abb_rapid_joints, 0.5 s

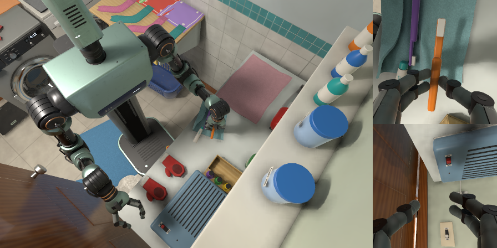R joints -4 12 137 7 -83 -81, 510 -260 1094, 77 0 -64, 0 100 0, 45, tips 0 -32 145, 12 31 146, -12 30 146. L joints -2 20 116 21 -112 -132, 393 309 929, 1 0 -100, 78 62 1, 10, tips 0 13 144, 12 -13 146, -12 -14 146. Torso joints 821. Base. Camera 611 -73 2033, -28 24 -93, 64 77 0
T_ROB_R: MoveAbsJ [-3.8,11.9,137.0,7.1,-82.6,-81.3], vmax, fine, tool0;
T_ROB_R: g_MoveTo 45.3;
T_ROB_R: Set_thumb [0.0,-32.0,145.2];
T_ROB_R: Set_index [11.5,30.6,146.5];
T_ROB_R: Set_middle [-11.5,30.1,146.4];
T_ROB_L: MoveAbsJ [-1.9,19.8,116.2,21.2,-112.1,-132.3], vmax, fine, tool0;
T_ROB_L: g_MoveTo 10.1;
T_ROB_L: Set_thumb [0.0,13.4,144.2];
T_ROB_L: Set_index [11.5,-13.0,145.9];
T_ROB_L: Set_middle [-11.5,-14.5,146.1];
Set_torso [820.9];
Set_base [0.0,0.0,0.0];

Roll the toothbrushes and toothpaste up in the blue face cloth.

T_ROB_R: MoveAbsJ [-3.7,11.8,136.9,7.0,-82.7,-81.4], vmax, fine, tool0;
T_ROB_R: g_MoveTo 45.4;
T_ROB_R: Set_thumb [0.0,-32.1,145.2];
T_ROB_R: Set_index [11.5,31.0,146.8];
T_ROB_R: Set_middle [-11.5,31.1,146.1];
T_ROB_L: MoveAbsJ [-14.4,39.8,120.5,38.7,-99.3,-127.8], vmax, fine, tool0;
T_ROB_L: g_MoveTo 0.0;
T_ROB_L: Set_thumb [0.0,7.7,142.1];
T_ROB_L: Set_index [11.5,-7.3,143.8];
T_ROB_L: Set_middle [-11.5,-10.6,144.8];
Set_base [0.1,0.0,0.0];
